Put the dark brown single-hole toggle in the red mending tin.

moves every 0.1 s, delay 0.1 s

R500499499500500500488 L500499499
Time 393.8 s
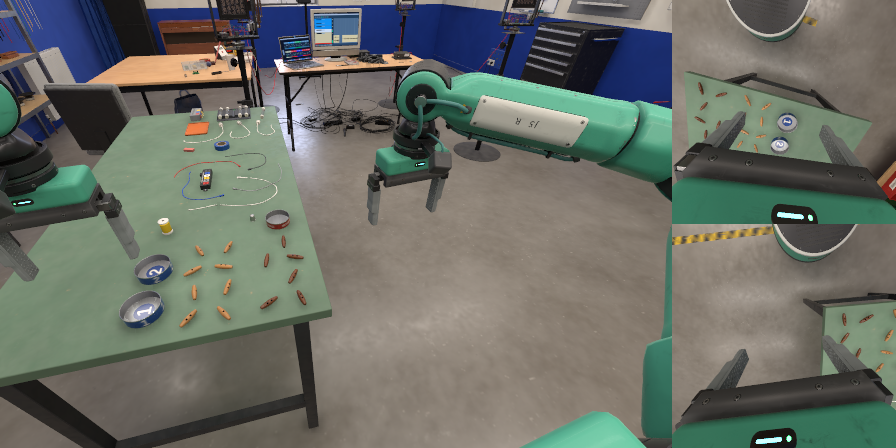C539 R529584360500600500406500467110e614541327 L413573319500600500405500468110e350532251

R493502503501500500500
R482506511502501501484
R469512519503502501500
R459516525504503501489
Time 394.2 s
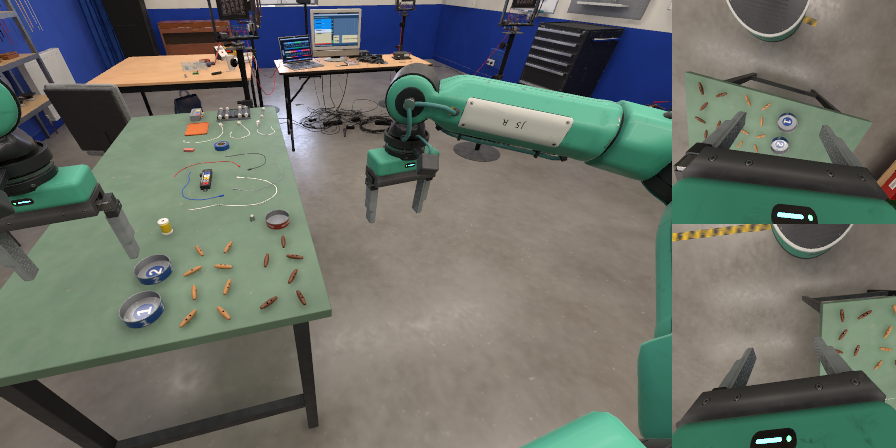C539 R522586365499600503405500468086e608541332 L412573319500600500405500468110e349532251

R454519528504503501500
R453519529505503501488e455502523
R453520529505503502500e455502520
R454521528505502502488e455506518
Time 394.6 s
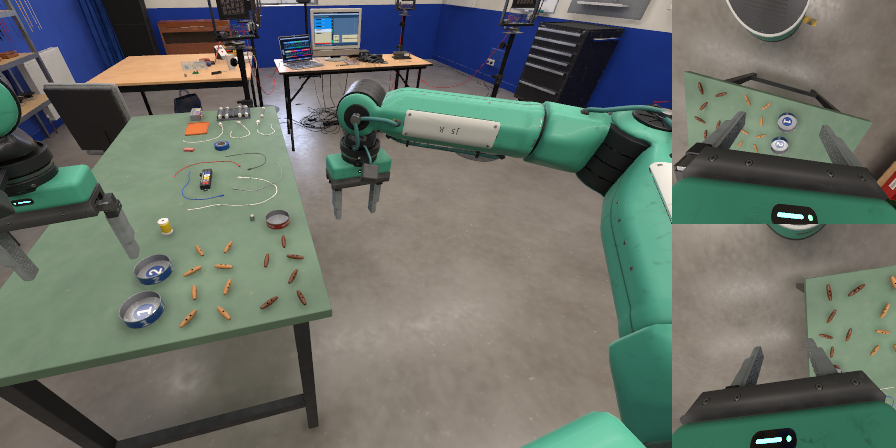C539 R505593376499600508404501472063e595542339 L413573319500600500405500468110e350532251

R455522528505502502500
R455523529506503501489
R456525528506503501500
R457527527505503502488
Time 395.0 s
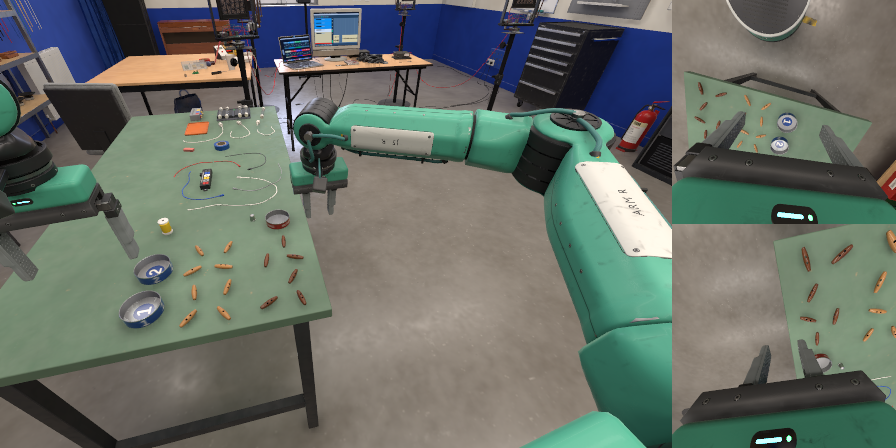C539 R484605390498599515403501476040e572546347 L413573318500600500405500468110e350532251

R458530527505503502500
R459533526505503502500
R464535523505503502500
R471537519505502502500
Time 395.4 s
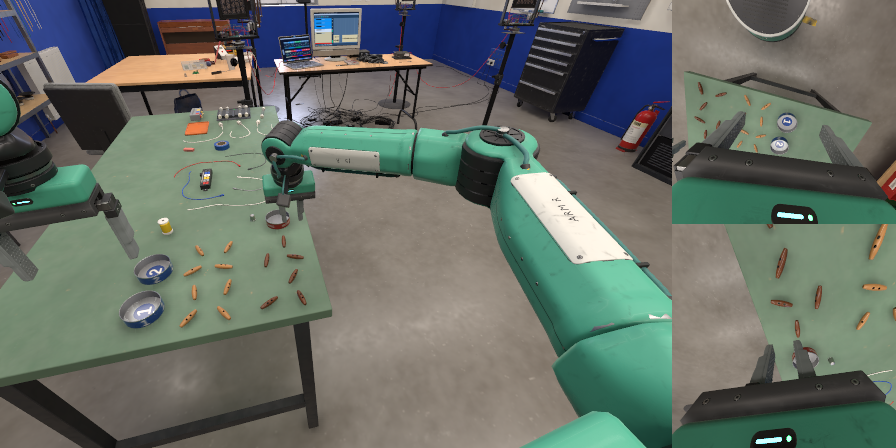C539 R469616399496598520402500480028e557552349 L413573318500600500405500468110e350532251

R481534513505502502500
R490526506
R497515502502501501500
R501506501
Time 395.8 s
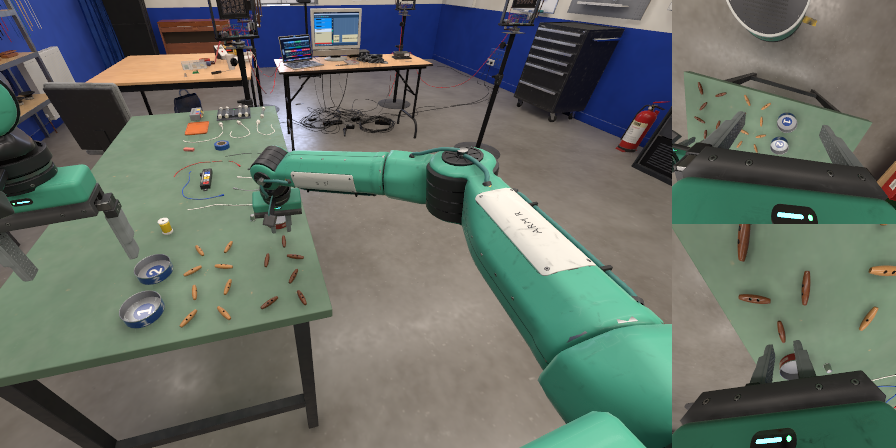C539 R462629404495597524402500482028e546560348 L413573318500600500405500468110e350532250

R501501500
R501500499
hold
hold
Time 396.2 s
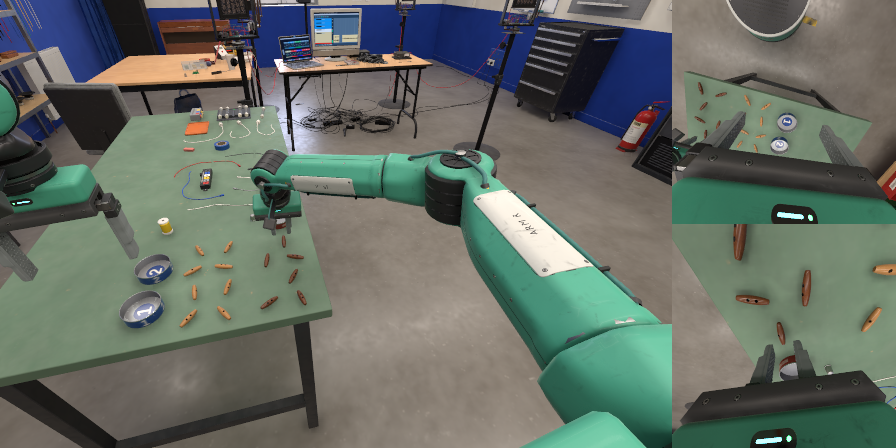C539 R462630404495597525402500482028e546561348 L413573318500600500405500468110e350532251

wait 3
R502498499
hold
R502498499
hold
hold
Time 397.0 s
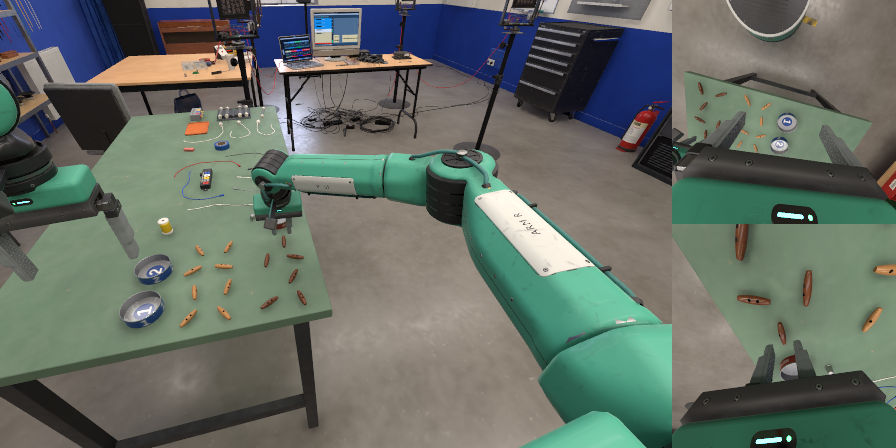C539 R462630404495597525402500482028e546561349 L413573318500600500405500468110e350532251

R501507501
R501514502
R501518502
R501515501501501500500
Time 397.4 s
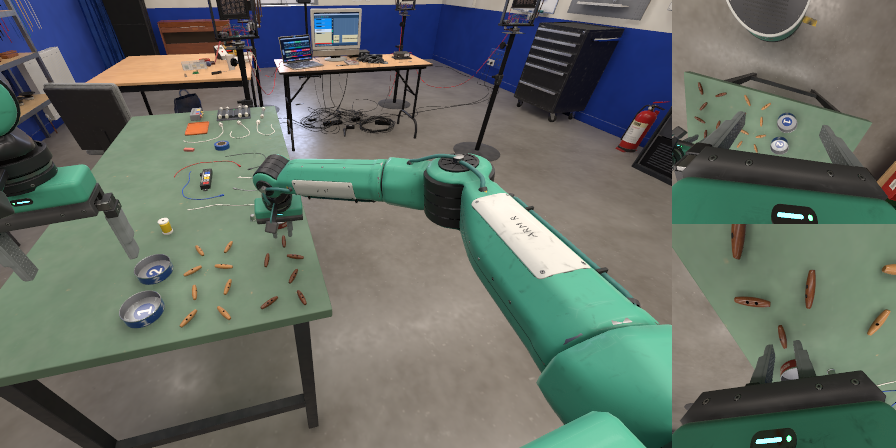C539 R462634405495597525402500482028e546562348 L413573318500600500405500468110e350532251

R501511499
R501507498
hold
hold
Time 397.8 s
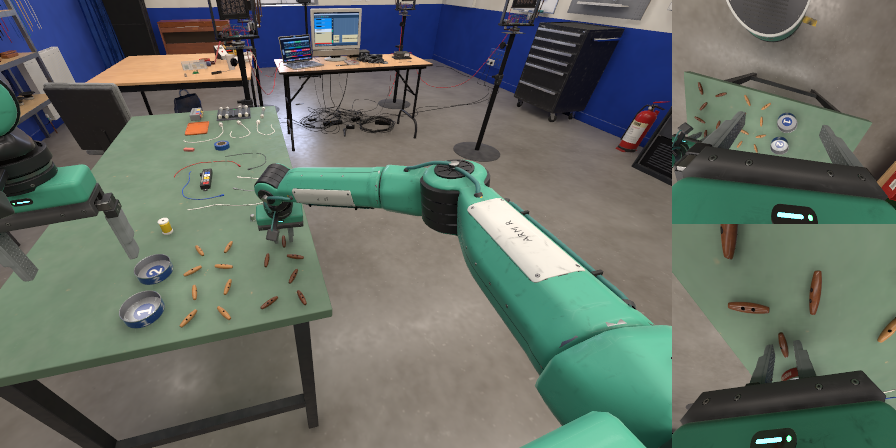C539 R462639405496597526401500483028e545565348 L413573318500600500405500468110e350532251

hold
R501499500500500500472
hold
R501499499
hold
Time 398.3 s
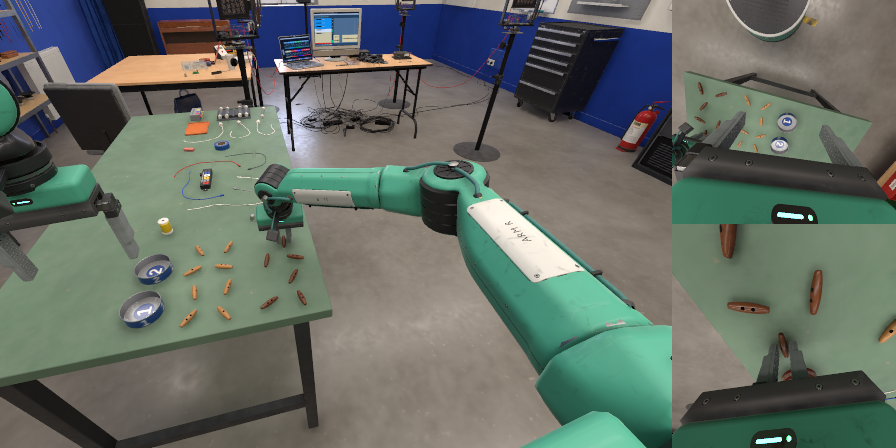C539 R462639405496597526401500483011e545565348 L413573318500600500405500468110e350532251

hold
hold
R500489500501499501500
R500479502501498502500
R498468508501497503500
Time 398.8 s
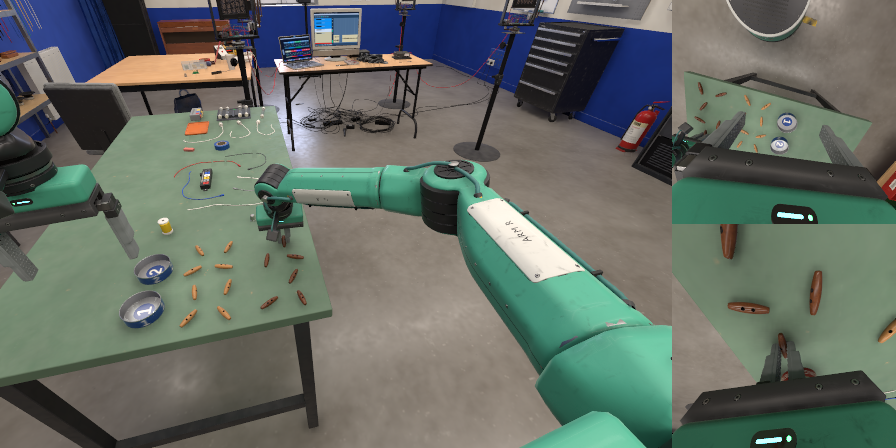C539 R462638405495596526402500483010e545565348 L413573318500600500405500468110e350532250

R495466516501497503500
R490473533502497504500
R486489545503496504500
R487502544503496504500
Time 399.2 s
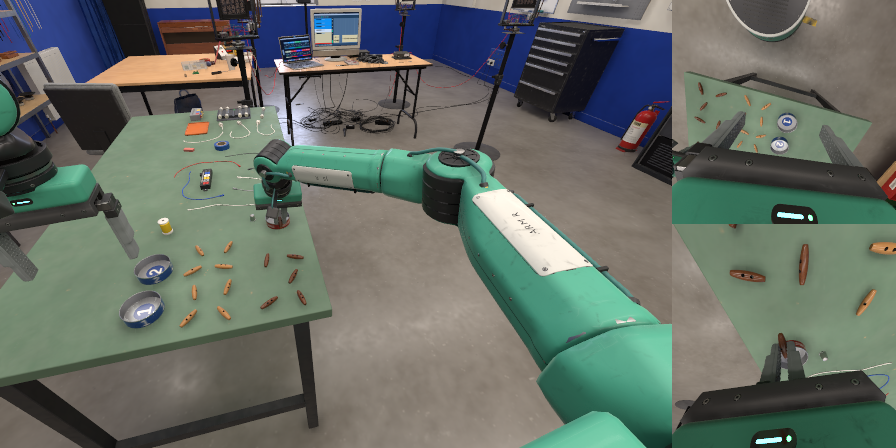C539 R460625413490596527402496478010e543560348 L413573318500600500405500468110e350532251

R490511533503497504500
R495513519
R499511507502499502500
R500505501
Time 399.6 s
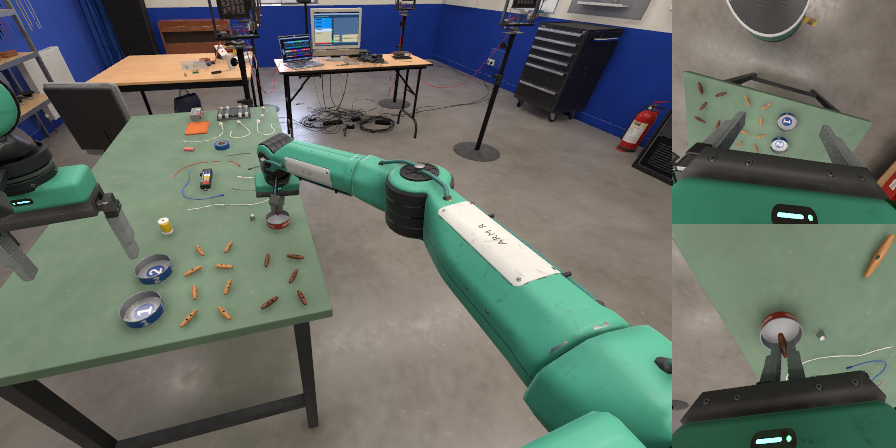C539 R456629428484594529404492474010e529566345 L413573318500600500405500468110e350532250

hold
hold
hold
R502506499
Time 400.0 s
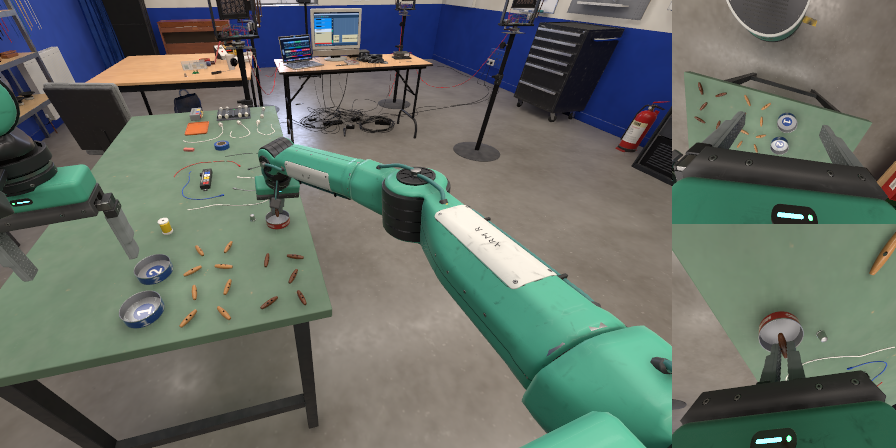C539 R455630428483594530404491473010e529567345 L413573318500600500405500468110e350532250

R502512499
R501515498
R501513498
R502509498
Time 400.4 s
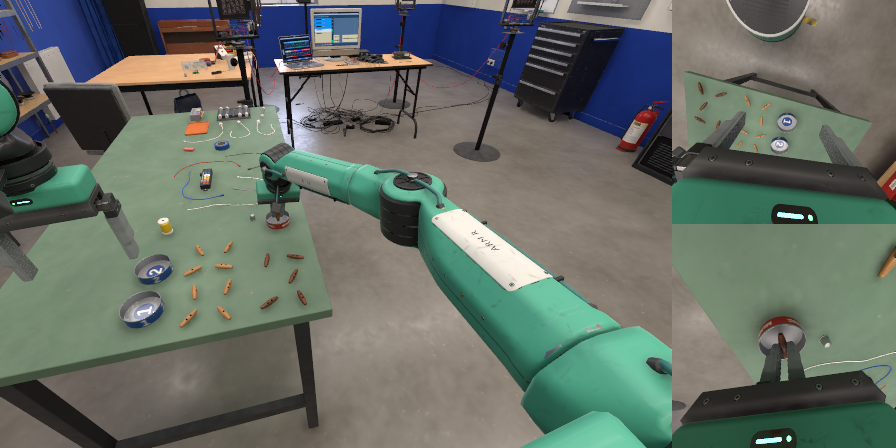C539 R455635428483594530404491473010e528569344 L413573318500600500405500468110e350532250

R502505499
hold
R501500498
hold
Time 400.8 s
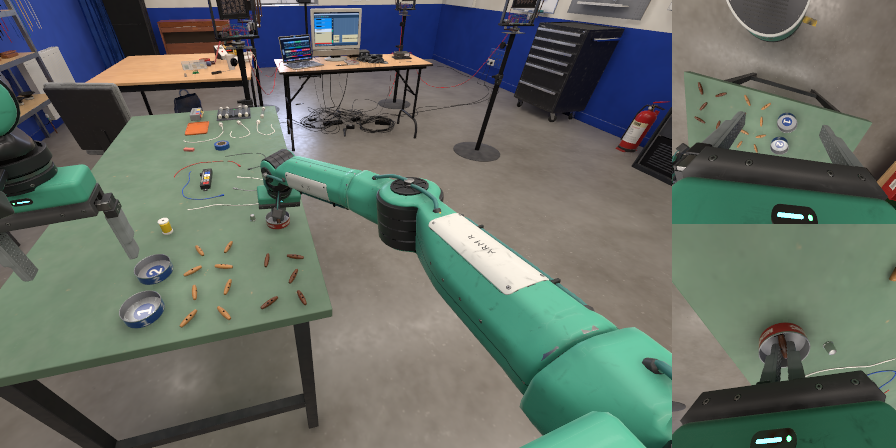C539 R455638428483594530404491473010e527571344 L413573318500600500405500468110e350532250

hold
R501499499500500500514
hold
hold
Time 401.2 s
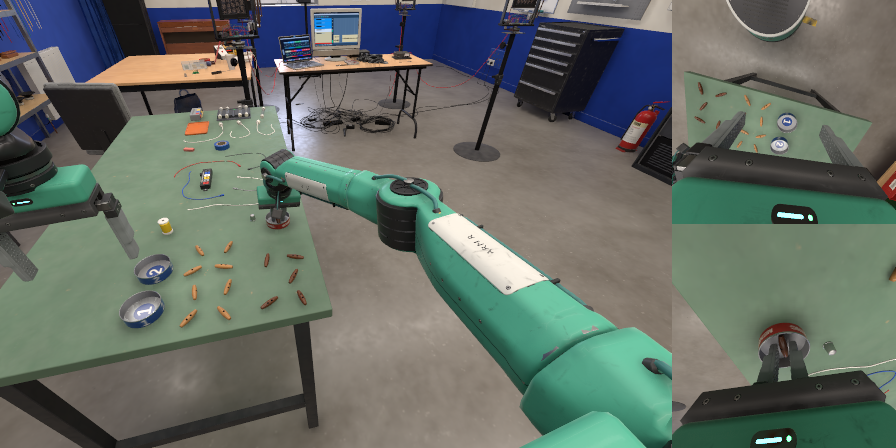C539 R455638429483594530404491473024e527571344 L413573318500600500405500468110e350532250

hold
R502498498
R502490498
R502478498
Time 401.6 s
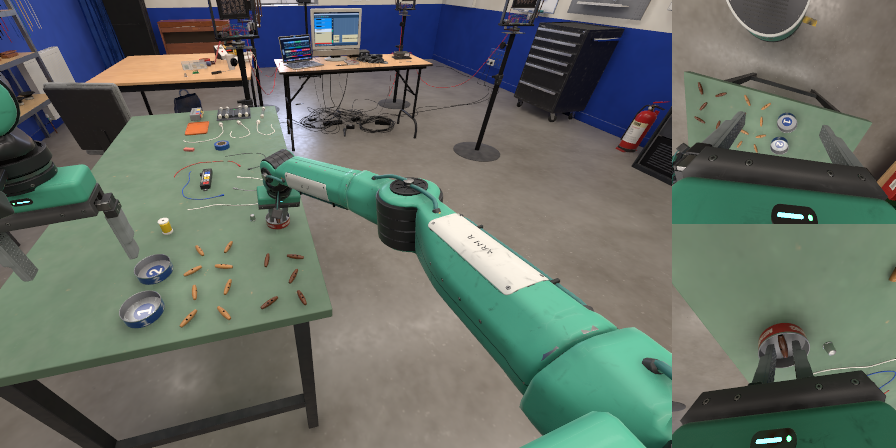C539 R455637428483594530404492473024e527570344 L413573318500600500405500468110e350532250

R503463496
R505451493
R507447489
R508452487
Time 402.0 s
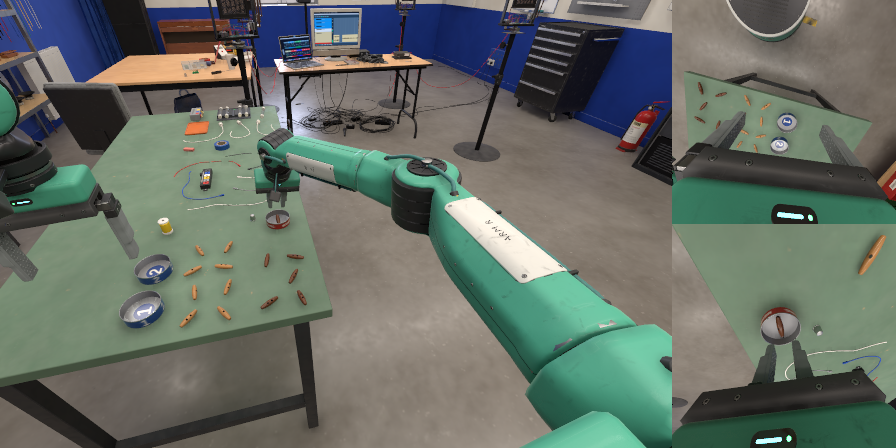C539 R456619426483594531404491473024e535560347 L413573318500600500405500468110e350532250

R507468490
R504486495
hold
hold
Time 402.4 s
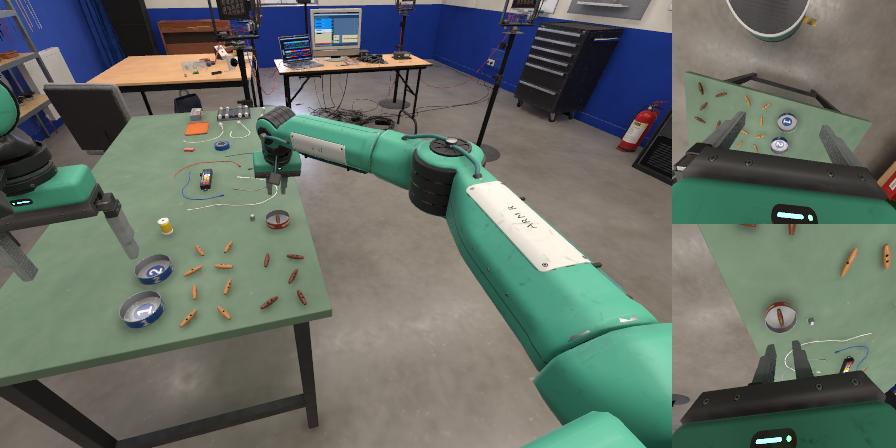C539 R458611424483594530404491473024e539556348 L413573318500600500405500468110e350532251

hold
hold
hold
hold
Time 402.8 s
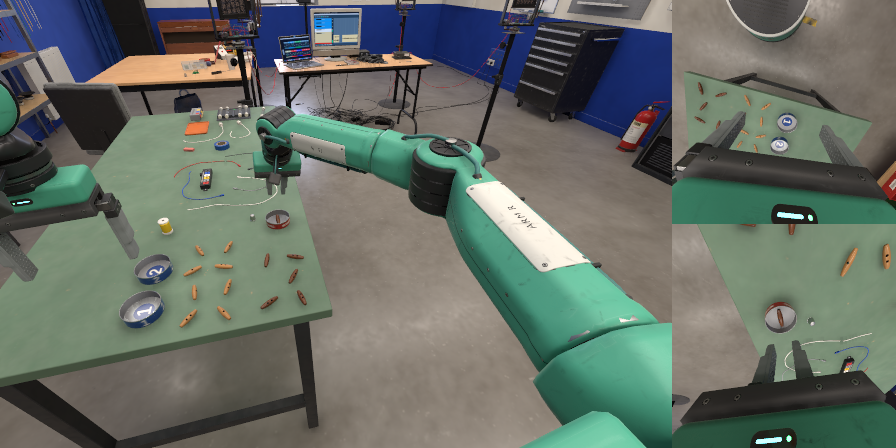C539 R458611424483594530404491473024e539556348 L413573318500600500405500468110e350532251

hold
hold
hold
hold
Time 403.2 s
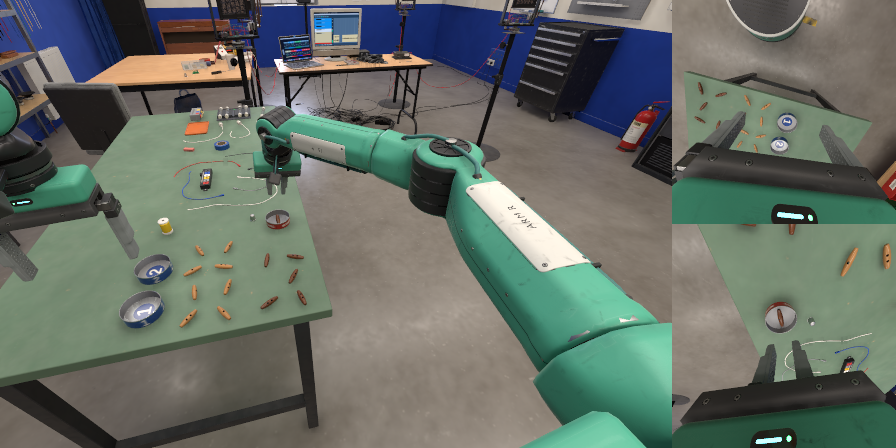C539 R458611424483594530404491473024e539556348 L413573318500600500405500468110e350532250

done
